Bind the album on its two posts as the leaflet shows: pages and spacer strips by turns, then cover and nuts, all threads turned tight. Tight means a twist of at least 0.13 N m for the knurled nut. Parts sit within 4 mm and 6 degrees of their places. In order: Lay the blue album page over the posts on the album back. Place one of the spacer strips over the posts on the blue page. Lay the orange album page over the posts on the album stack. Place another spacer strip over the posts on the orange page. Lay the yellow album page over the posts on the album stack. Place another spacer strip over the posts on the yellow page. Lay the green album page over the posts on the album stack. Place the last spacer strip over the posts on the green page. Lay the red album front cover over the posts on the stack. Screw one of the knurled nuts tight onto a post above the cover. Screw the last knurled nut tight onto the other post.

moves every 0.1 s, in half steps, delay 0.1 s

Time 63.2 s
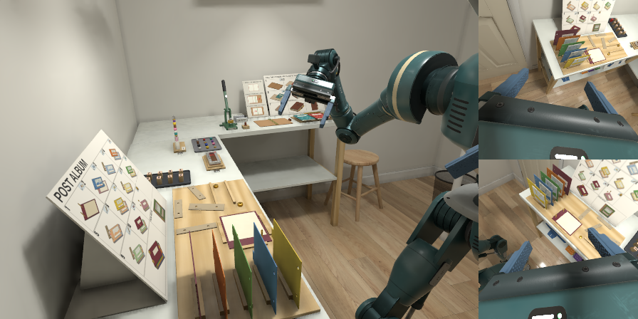C521 R540550449456568441410474536110e598576506 L564543323428566524528496596110e641558270

hold
L507496501
L518490499
L534482499
L552472498
L565464498
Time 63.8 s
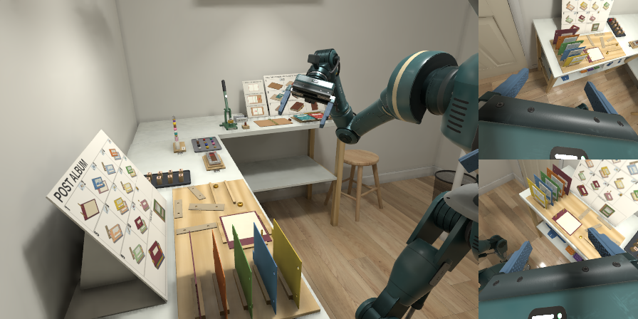C521 R540550449456568441410474536110e598576506 L569540323428566524528496596110e643557269

L574460496
L574460496
L568462497
L555470497
L540480498
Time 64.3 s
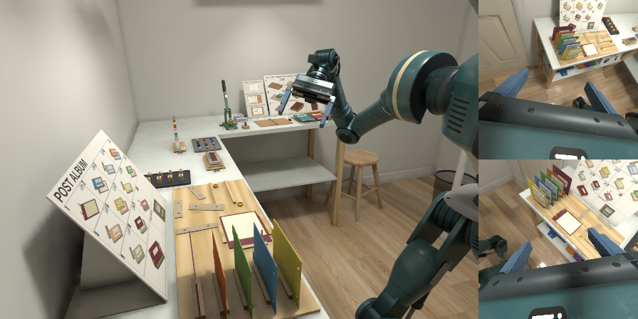C521 R540550449456568441410474536110e598576506 L589529322428566523528496596110e654548265

L521488499
hold
hold
L500500500
B500499500
B501495500
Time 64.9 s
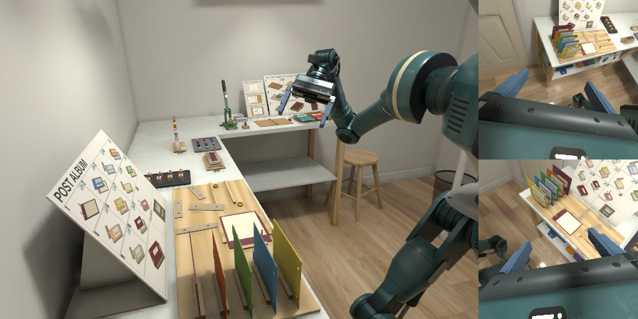C521 R540550449456568441410474536110e598576506 L592528321429566524528496596110e656547264

B502490500
B503485501
B504480501
B504476501
B505472501
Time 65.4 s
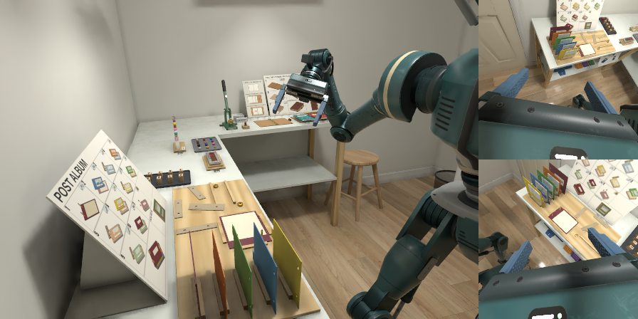C521 R536550455456568441410474536110e594576511 L588528327428566524528496596110e653547269

B506469501
B506467501
B506465501
B507463502
B507462502
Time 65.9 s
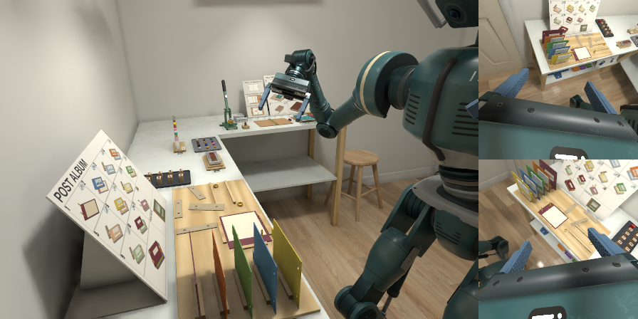C521 R526550470457568440410474536110e585576525 L578528342428566523528496596110e644547284

B507463502
B507464501
B507465501
B506466501
B506469501
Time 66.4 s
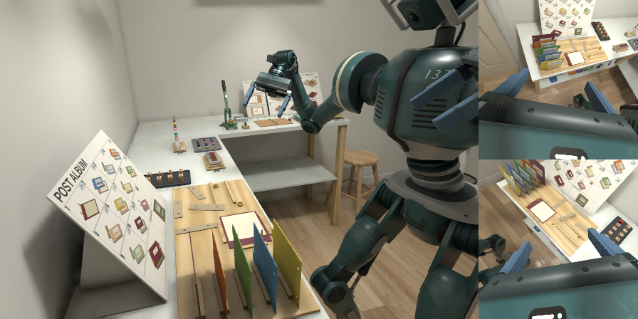C521 R514550486457568440410474535110e572576542 L567528358428566523527496596110e633547300

B505473501
B505477501
B504480501
B503485501
B501490501
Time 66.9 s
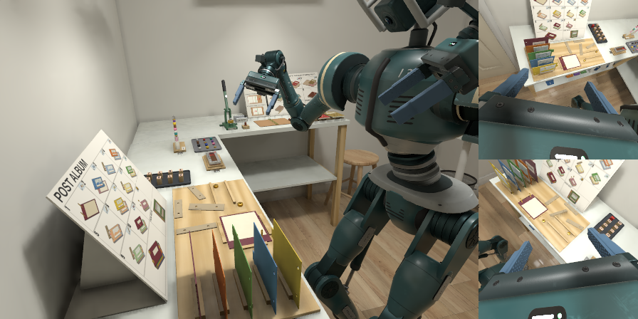C521 R506550496457568440410474535110e564576553 L560528369428566523527496596110e625547312

B501495500
hold
hold
hold
hold
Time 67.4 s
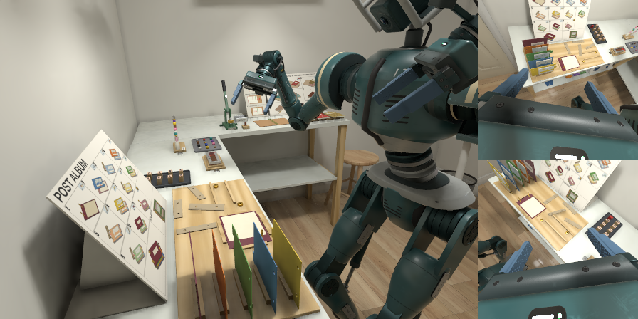C521 R505550498457568440410474535110e562576556 L559528370428566523527496596110e624547314

hold
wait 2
R498500496498498499500
R497500490497496500500
R495498484496496499500e489506494
R494498478493494499500e485506491
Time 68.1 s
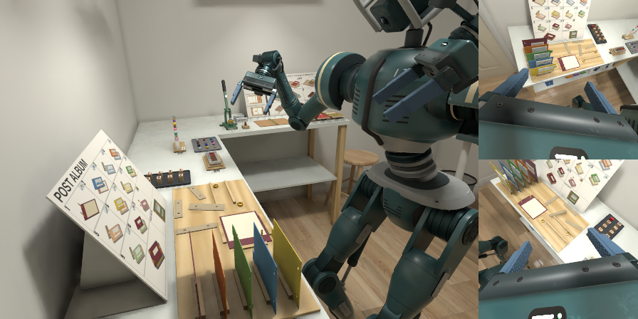C521 R505550496459566438409475533110e561577555 L559528371428566523527496596110e624547315

R492498471491492498500e483506489
R491496465490488497500e479506488
R491494460487486497500e475506483
R491494453485486496500e472508481
R491492447485484496500e468506480
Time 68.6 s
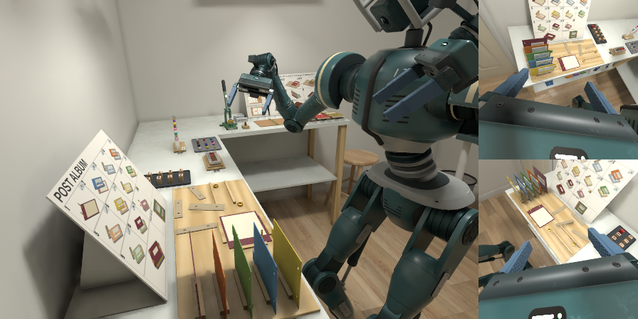C521 R502549486468560427405480526110e555578552 L559528371428566523527496596110e624547315

R491492440485482496500e464504477
R492490435485482496500e463504476
R494488432484482495500e460502474
R495486428484480495500e458500472
R498486425486478495500e455496473
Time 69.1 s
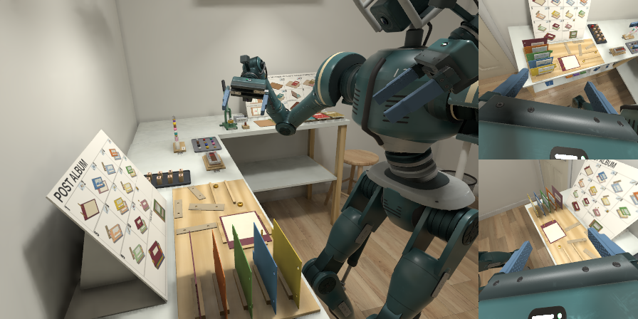C521 R500547470482552416402487513110e546578547 L559528370428566522527496596110e624547315

R500486422486478495500
R504488420489480494500
R507488419489480494500e455486467
R510488419492480494500e455480470
R513492419494480495500e455476470
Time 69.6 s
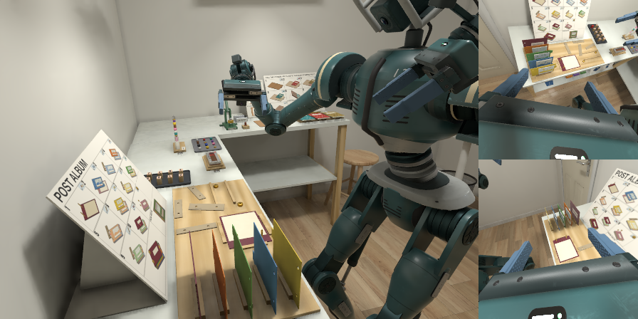C521 R500544449502544410400492494110e534576539 L559528370428566522527496596110e624547314

R514496420496482495500e456474468
R513498424499484494500e458472470
R514502427501486496500e460466474
R514508430501488496500e463464476
R514512437504490495500e466462476
